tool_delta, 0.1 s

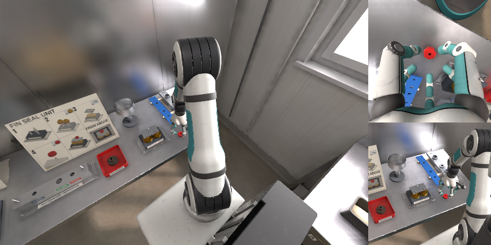R -22 760 573, 0 100 0, -100 0 -5, 67, tips 0 -42 146, 40 -13 146, 24 33 147, -24 33 147, -39 -13 147. Camera 831, 0 77 63, 100 0 0

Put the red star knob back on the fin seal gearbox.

R500500523500500483492t500504500i496501500m497496500r503496500l505502500
